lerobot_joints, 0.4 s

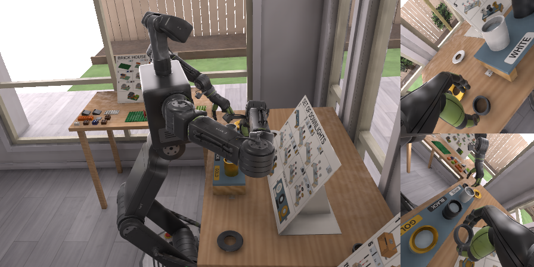R joints 84 62 -90 136 92 -53 -12, 304 -108 998, 0 -1 -100, 11 99 -1, 42, tips 15 17 124, 24 75 125, 6 75 125, -11 42 56, -22 42 51. L joints 58 94 -93 134 49 -29 23, 308 295 887, 0 1 -100, -82 57 1, 58, tips 16 -10 125, 24 -83 125, 6 -84 125, -10 -41 66, -21 -39 59. Torso joints 462. Base. Camera -52 -1200 1752, 13 84 -52, 98 -21 -8
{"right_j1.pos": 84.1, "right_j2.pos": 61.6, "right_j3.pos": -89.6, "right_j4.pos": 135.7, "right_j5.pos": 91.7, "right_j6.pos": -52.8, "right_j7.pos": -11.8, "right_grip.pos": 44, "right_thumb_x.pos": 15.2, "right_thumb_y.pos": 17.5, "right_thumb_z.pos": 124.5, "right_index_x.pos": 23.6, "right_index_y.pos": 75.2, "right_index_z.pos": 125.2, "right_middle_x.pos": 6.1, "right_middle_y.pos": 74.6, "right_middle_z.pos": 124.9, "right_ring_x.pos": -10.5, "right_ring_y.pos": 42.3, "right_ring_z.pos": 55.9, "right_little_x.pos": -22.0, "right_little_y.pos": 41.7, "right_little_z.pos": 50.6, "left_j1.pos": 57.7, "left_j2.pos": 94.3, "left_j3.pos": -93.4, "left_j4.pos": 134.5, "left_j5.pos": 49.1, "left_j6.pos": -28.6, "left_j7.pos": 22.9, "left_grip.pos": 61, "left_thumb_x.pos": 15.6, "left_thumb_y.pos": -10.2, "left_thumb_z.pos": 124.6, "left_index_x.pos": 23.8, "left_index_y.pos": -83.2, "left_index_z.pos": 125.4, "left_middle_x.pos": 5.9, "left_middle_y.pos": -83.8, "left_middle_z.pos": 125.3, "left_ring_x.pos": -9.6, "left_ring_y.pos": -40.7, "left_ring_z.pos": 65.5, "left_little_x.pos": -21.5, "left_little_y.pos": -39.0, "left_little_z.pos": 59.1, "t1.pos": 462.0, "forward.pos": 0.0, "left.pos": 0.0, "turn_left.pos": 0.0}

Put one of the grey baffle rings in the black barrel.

{"right_j1.pos": 82.1, "right_j2.pos": 41.7, "right_j3.pos": -91.6, "right_j4.pos": 135.0, "right_j5.pos": 82.1, "right_j6.pos": -52.7, "right_j7.pos": -1.7, "right_grip.pos": 29, "right_thumb_x.pos": 16.0, "right_thumb_y.pos": 30.9, "right_thumb_z.pos": 122.5, "right_index_x.pos": 22.8, "right_index_y.pos": 67.7, "right_index_z.pos": 124.1, "right_middle_x.pos": 6.1, "right_middle_y.pos": 68.1, "right_middle_z.pos": 123.2, "right_ring_x.pos": -10.7, "right_ring_y.pos": 42.6, "right_ring_z.pos": 55.6, "right_little_x.pos": -21.6, "right_little_y.pos": 41.7, "right_little_z.pos": 50.5, "left_j1.pos": 56.0, "left_j2.pos": 92.4, "left_j3.pos": -95.9, "left_j4.pos": 132.5, "left_j5.pos": 40.5, "left_j6.pos": -26.8, "left_j7.pos": 30.1, "left_grip.pos": 60, "left_thumb_x.pos": 15.5, "left_thumb_y.pos": -10.4, "left_thumb_z.pos": 124.6, "left_index_x.pos": 23.8, "left_index_y.pos": -83.0, "left_index_z.pos": 125.4, "left_middle_x.pos": 5.9, "left_middle_y.pos": -83.6, "left_middle_z.pos": 125.3, "left_ring_x.pos": -9.6, "left_ring_y.pos": -40.7, "left_ring_z.pos": 65.7, "left_little_x.pos": -21.2, "left_little_y.pos": -39.1, "left_little_z.pos": 58.2, "t1.pos": 463.6, "forward.pos": -0.1, "left.pos": 0.1, "turn_left.pos": 0.0}
